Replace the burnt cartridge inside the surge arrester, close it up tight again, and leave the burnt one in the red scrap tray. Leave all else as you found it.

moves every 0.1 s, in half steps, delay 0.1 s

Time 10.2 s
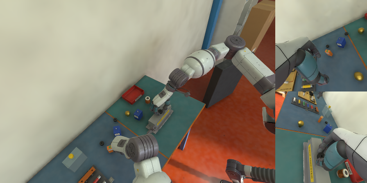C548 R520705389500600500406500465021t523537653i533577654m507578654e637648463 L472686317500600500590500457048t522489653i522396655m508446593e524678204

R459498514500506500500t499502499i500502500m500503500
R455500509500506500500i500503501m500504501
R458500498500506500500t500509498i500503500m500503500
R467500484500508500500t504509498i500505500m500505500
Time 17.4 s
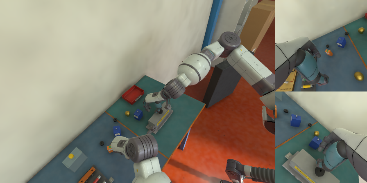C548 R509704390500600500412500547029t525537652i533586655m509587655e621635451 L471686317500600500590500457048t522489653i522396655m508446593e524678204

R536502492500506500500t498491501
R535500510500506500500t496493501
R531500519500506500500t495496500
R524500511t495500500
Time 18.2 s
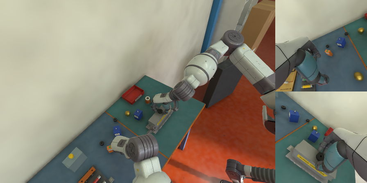C548 R519704389500600500415500552039t521528654i533586655m509587655e626635454 L472686317500600500590500457048t522489653i522396655m508446593e524678204

hold
Rt500503500i500498500m500498500
Rt500506500i500494500m500495500
Rt500506500m500495500
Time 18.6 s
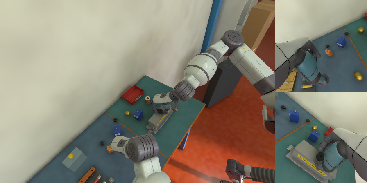C548 R520704389500600500415500552035t521530654i533585655m509586655e626635454 L472686317500600500590500457048t522489653i522396655m508446593e524678204

R500500500500498500500t500506500i500494500m500495500
R500500500500496500500t500502500i500498500m500498500
R500500500500492500500t502517495i499492498m499493497
R500502500500486500500t504532488i498485495m499486494
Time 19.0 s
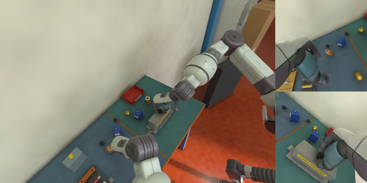C548 R520704389500600501414500550025t521535654i533580655m509581655e627636454 L472686317500600500590500457048t522489653i522396655m508446593e524678204

R500500500500472500500t504537485i498482494m499484493e523510516
R500500500499456502500t504537485i498481493m499484493
R499500502497436500500i497479493m499483493e546524528
R499500502498422499500t505534486i497481493m500484493
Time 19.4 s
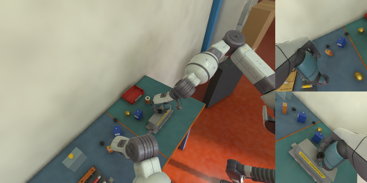C548 R520704389500600501404500528019t520539652i535579655m508578653e633639458 L472686317500600500590500457048t522489653i522396655m508446593e524678204

R499496502499422502500t505530489i497483494m501487495
R499496502499430502500t505526491i497485495m501489496
R500496500499446502500t504523492i497487496m500491497
R500496500497464500500t503520494i497489497m500492497e508512506
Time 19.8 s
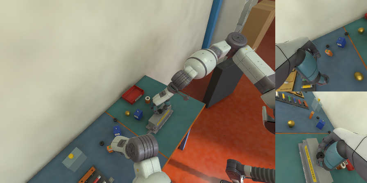C548 R520704389500600501403501476019t521539653i535579655m509578654e638646462 L472686317500600500590500457048t522489653i522396655m508446593e524678204

Rt503517495i497490497m500494498
Rt502514496i497491497
R500500500500500500500t502511497i498492498m500496499
Rt502509498m500497499
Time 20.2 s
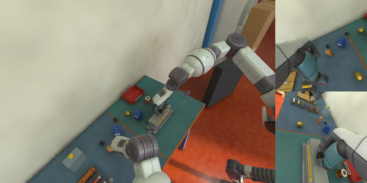C548 R520703389500600500406500465020t521538653i534580655m509578654e639646462 L472686317500600500590500457048t522489653i522396655m508446593e524678204

R500498500t502512497m500496499
R500488500i498491497
R503476502
R511466511500502500500
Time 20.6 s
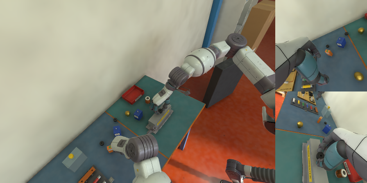C548 R520701389500600500406500465021t522538653i534579655m509578654e639645462 L471686317500600500590500457048t522489653i522396655m508446593e524678204

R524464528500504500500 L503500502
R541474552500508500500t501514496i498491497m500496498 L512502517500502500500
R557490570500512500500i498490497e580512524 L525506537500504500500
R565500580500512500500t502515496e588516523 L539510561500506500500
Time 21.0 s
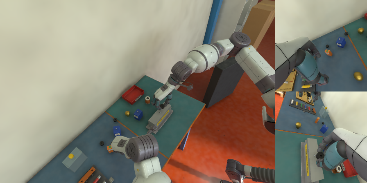C548 R526695397500600500405500469021t521538653i534579655m508578654e650646466 L473686319500600500590500457048t522489653i522396655m508446593e523679206

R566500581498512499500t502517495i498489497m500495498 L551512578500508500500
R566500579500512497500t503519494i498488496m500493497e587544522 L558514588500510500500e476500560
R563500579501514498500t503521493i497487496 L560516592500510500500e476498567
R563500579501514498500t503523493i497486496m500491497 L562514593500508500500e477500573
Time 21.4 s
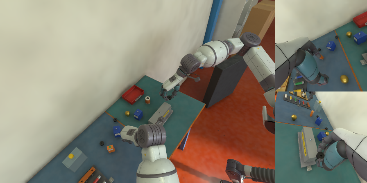C548 R540696413500600500402500478020t521538653i535579654m508578654e669653470 L484689335500600500587500451048t522489653i522396655m508446593e518679218

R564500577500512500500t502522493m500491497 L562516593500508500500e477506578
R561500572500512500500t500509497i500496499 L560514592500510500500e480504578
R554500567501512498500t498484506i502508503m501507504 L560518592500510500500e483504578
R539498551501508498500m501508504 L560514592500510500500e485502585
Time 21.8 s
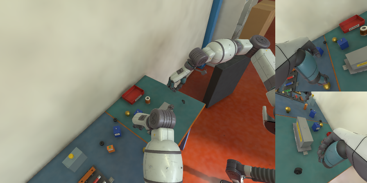C548 R553696429499600500401499487000t523555648i532569652m508570651e686659471 L497692355500600500584500446048t522489653i522396655m508446593e514680234

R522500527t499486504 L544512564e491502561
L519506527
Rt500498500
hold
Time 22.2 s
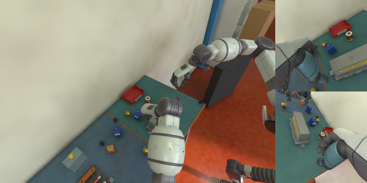C548 R557696434500600500401500489017t521540653i534577655m509577655e690660471 L504694366500600499582500443048t522489653i522396655m508446593e513680243

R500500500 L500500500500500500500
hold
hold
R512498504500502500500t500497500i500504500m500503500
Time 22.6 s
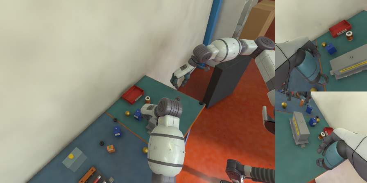C548 R557696434500600500401500489018t521539653i534577655m509577655e690660471 L504694366500600499582500443048t522489653i522396655m508446593e513680243

R529496508500504497500t500493500i500507500m500507500e526518500
R553494516501506496500t500490500i500510500m500510500e542528497
R574494525500508493500t500489500i500511500m500511500e559526492
R588490530500510493500t500490500i500510500m500509500e574520486
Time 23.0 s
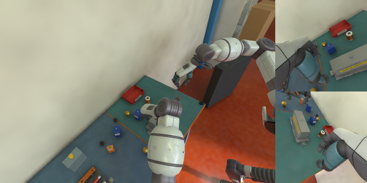C548 R565695436502600500400502493034t521531653i534585655m509586655e699664470 L504694365500600499582500443048t522489653i522396655m508446593e513680243

R594490532500512490500m500506500
R597490532500512490500
R597490532500512490500
R597490532500512490500
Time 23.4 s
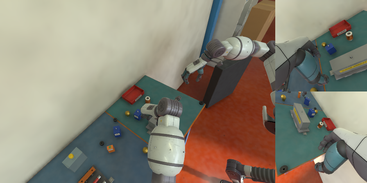C548 R585693443508600500400508501050t521523653i534593655m509593655e715670466 L504694366500600499582500443048t522489653i522396655m508446593e513680243

R597490535500512487500
R597492535500512487500
R597490532499512489500
R592492531499510489500
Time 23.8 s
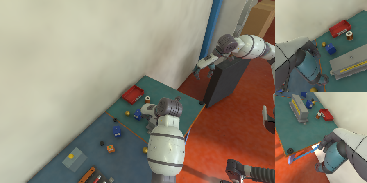C548 R606691449514599499402514510050t521523653i534593655m509593655e730677460 L504694366500600499582500443048t522489653i522396655m508446593e513680243

R586490529500510490500
R569494525499508492500
R548496517499506494500e532502482
R525498510e519492489
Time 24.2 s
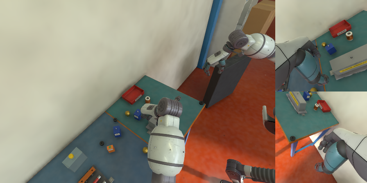C548 R622690454519598497403519516050t521523653i534593655m509593655e739680454 L504694366500600499582500443048t522489653i522396655m508446593e513680243

Re508492496
hold
L500500500
hold
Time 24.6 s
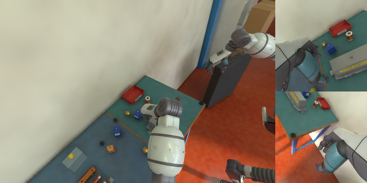C548 R624690455520598497404520517050t521523653i534593655m509593655e740680454 L504694366500600499582500443048t522489653i522396655m508446593e513680243

Rt500498500i499503500m499498499
Rt500489501i496513502m498483490
Rt500476501i494525501m498466468
Rt500469499i493526499m500466454
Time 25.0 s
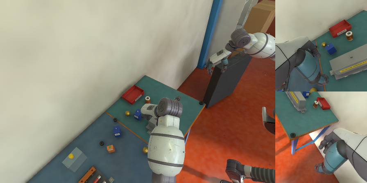C548 R624690455520598497404520517058t521512655i530607657m507574642e740679454 L504694365500600499582500443048t522489653i522396655m508446593e513680243

Rt501474497i493522496m501482456
Ri494512497m501496474
Ri496506498m501498489
Rm500498493
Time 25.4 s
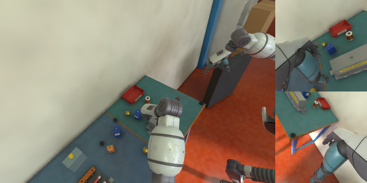C548 R624690455520598497404520517086t522487652i523630653m508556598e740679454 L504694365500600499582500443048t522489653i522396655m508446593e513680243

Rt500505501i499499500m500499495
R497506498493502502500t499509501i499499500
R493514492484506505500t499512501i499497500
R487528485469512511500t500512500i500494500
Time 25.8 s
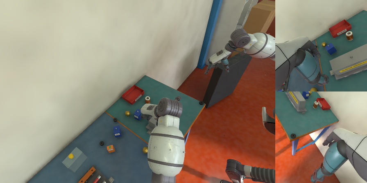C548 R624691454518598491404520517073t521495653i521622655m508555593e741680453 L504694365500600499582500443048t522489653i522396655m508446593e513680243

R480540477455516519500t500511500i500493499
R475550473445520526500t500511500i500492499e546526467 Le500502500
R473556469440524529500t500511500i500492499e553534458
R473560466438528531500t500511500i500491500e558538451
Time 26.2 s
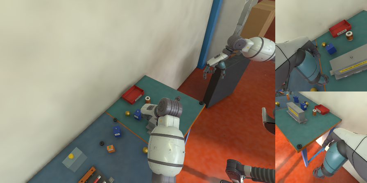C548 R618700447500590456404512524054t521509653i521612654m508555593e749684447 L504694365500600499582500443048t522489653i522396655m508446593e513680243

R474560465439530534500t500511500i500490500e560540445
R475564463439530536500t500511500i500489500e561544441
R474564462441530538500t500508500i500489500e552552442
R476564459449530534500t500501500i500489500
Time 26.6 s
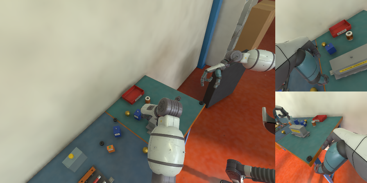C548 R611712438470560426408503540034t521522653i522599654m508555593e760693437 L504694365500600499582500443048t522489653i522396655m508446593e513680243

R476560456458526528500t500501500i500495500
R479548459473518519500t500498500i500499500
R483534467487508510500t501514498i502487498m500500498
R490518480t500501500i500498500m501500500
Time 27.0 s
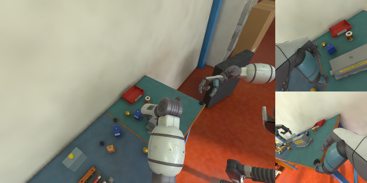C548 R605721430453538420414500551029t521524653i522592654m508555592e763700431 L504694365500600499582500443048t522489653i522396655m508446593e513680243

Rt500504500i500496500m500500501
Rt499495501i499505501
R500500500
hold
R495506494t500499500
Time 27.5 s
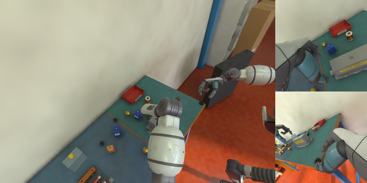C548 R605721429453538420414500551028t521525653i522591655m508554593e763700431 L504694365500600499582500443048t522489653i522396655m508446593e513680243

R488512483
R482516474
R479520471
R479520471
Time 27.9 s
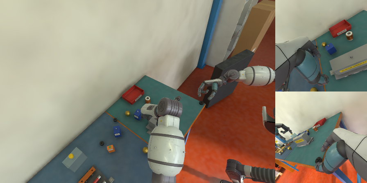C548 R602724425453538420414500551028t521524653i522591655m508555593e761699433 L504694365500600499582500443048t522489653i522396655m508446593e513680243

R484520475e489500511
R487516480
R491514485
R495510491
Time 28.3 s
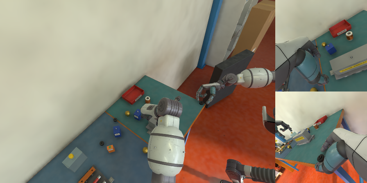C548 R599728420453538420414500551028t521524653i522591655m508555593e759698436 L504694366500600499582500443048t522489653i522396655m508446593e513680243

hold
hold
R500502500t500501500
Rt500504500i500496500
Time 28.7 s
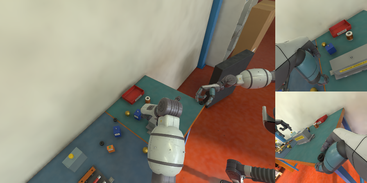C548 R598729419453538420414500551028t521524653i522591655m508555593e759698436 L504694365500600499582500443048t522489653i522396655m508446593e513680243

Rt500505500i500495500
Rt500505500i500495500
R502502501t500504500i500495500
Rt500504500i500495500
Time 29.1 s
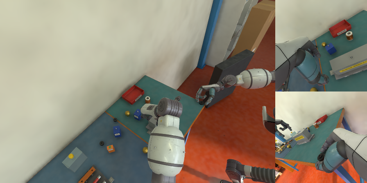C548 R598729419453538420414500551020t522530653i522587655m508555593e759698436 L504694365500600499582500443048t522489653i522396655m508446593e513680243

Ri501495500
Rt500504500i501494500
Rt500504500i501495500
R498498499t499504500i500495500
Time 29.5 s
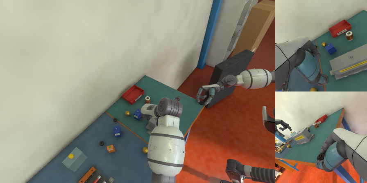C548 R598729420453538420414500551015t522533653i523582655m508555593e759699436 L504694365500600499582500443048t522489653i522396655m508446593e513680243

R496488499t500503499i500496499m500500499
R494480498t500507498i501492498m500500496
R492474497t501507498
R491474495t501505499i501495499m500500496
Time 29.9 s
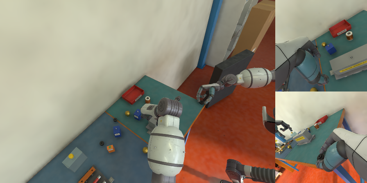C548 R597726419453538421414500551013t521534653i523580655m508555590e758697437 L504694365500600499582500443048t522489653i522396655m508446593e513680243

R494484495m500500496
Rm500500496
R500500500m500500496
hold
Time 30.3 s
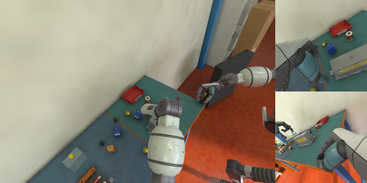C548 R596724419453538421414500551013t522534653i524580655m508555585e758695438 L504694365500600499582500443048t522489653i522396655m508446593e513680243

Rm500500496
hold
R500498500m500500497
R500492500
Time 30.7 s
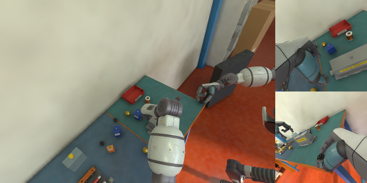C548 R596723419453538421414500551013t522534653i524580655m509555581e758695438 L504694365500600499582500443048t522489653i522396655m508446593e513680243

R500486500496502495500
R500480500491508485500
R498476499486514476500e499440512
R497476498482516468500e495438516
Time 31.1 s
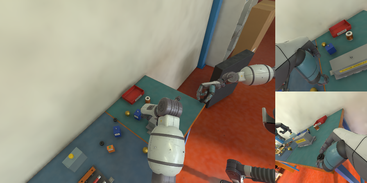C548 R597720419452538421417511555013t522534653i524580655m509555581e758688439 L504694366500600499582500443048t522489653i522396655m508446593e513680243

R494476498480518464500t501507499i500492498m500501499e489438517
R492478497476522459500t502509498i501491497e481440521
R490480497473524456500t501510498i501490497m500501498e473452525
R487484497471526452500t502512497i502489497e461474531
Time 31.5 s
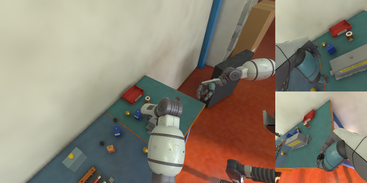C548 R595715419451538422434542562013t522534653i523580655m509556579e754676443 L504694365500600499582500443048t522489653i522396655m508446593e513680243

R480488497468530447500t502513497i502488497
R474490498464532442500
R470494497462532441500t501512497
R468498496462532441500i502487496
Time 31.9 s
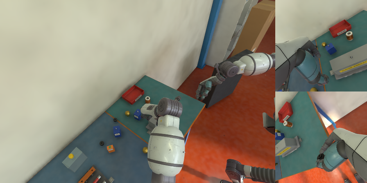C548 R591713418449538423472577557013t522535653i523580655m509556578e741673453 L504694365500600499582500443048t522489653i522396655m508446593e513680243

R465500496462532441500
R464500495462532441500
R464500495462532441500
R462500493461532442500e394506542
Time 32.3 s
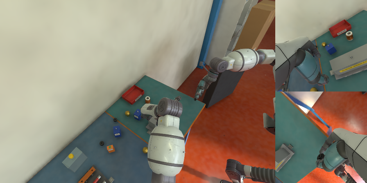C548 R583713418446540425519592535013t522535653i524580654m509556578e720674464 L504694366500600499582500443048t522489653i522396655m508446593e513680243

R462500493460532441500e398500537
R464500495458532443500
R465504496460532444500
R468510496460532444500
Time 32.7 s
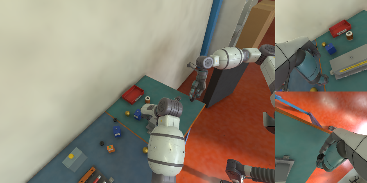C548 R576713417445540427559580499013t522535653i524580654m509556578e701675470 L504694365500600499582500443048t522489653i522396655m508446593e513680243

R471518495460534444500
R474526498459534445500
R478534499459534445500
R482534497459534448500e465512503
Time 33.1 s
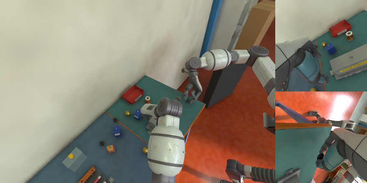C548 R570718416443542429581546463013t522535653i524580654m509556578e689678472 L504694365500600499582500443048t522489653i522396655m508446593e513680243

R487530497461532452500
R493522500465528458500
R499516502471522465500
R500510500480516474500
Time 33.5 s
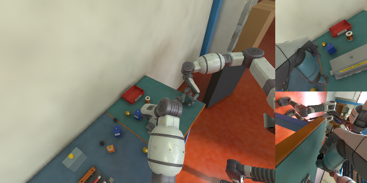C548 R568723416442542430579507439013t522535653i524580654m509556578e686681472 L504694365500600499582500443048t522489653i522396655m508446593e513680243

R501504498490508487500
R501506498t502511497i501489497
R500512500t501507499i500493499
R500518500t501504499i500496499
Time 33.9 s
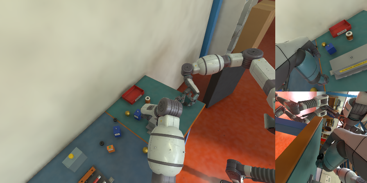C548 R568725416442542430577500436013t522535653i523580655m509556578e686682472 L504694365500600499582500443048t522489653i522396655m508446593e513680243

R500516500m500500501
R500512500
hold
R500502500
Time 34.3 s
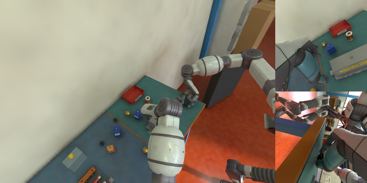C548 R568728416442542430577500436014t522534653i523580655m509556579e686683472 L504694365500600499582500443048t522489653i522396655m508446593e513680243

hold
hold
R500502500
R502504501
